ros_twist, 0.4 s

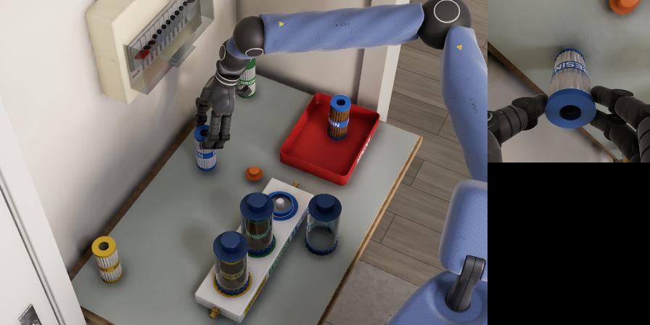R 870 38 1004, 7 35 -94, -98 21 1, 45, tips 0 -34 176, 15 35 178, -15 33 178. Camera -287 648 2472, 54 -34 -77, -55 -84 -1

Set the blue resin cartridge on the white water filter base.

twist: {linear: {x: -0.186, y: -0.059, z: 0.079}, angular: {x: 0.00, y: 0.01, z: 0.57}}
gripper: {position: 0.031}
thumb: {thumb_x: 0.000, thumb_y: 0.000, thumb_z: 0.000}
index: {index_x: 0.000, index_y: 0.000, index_z: 0.000}
middle: {middle_x: 0.000, middle_y: 0.000, middle_z: 0.000}
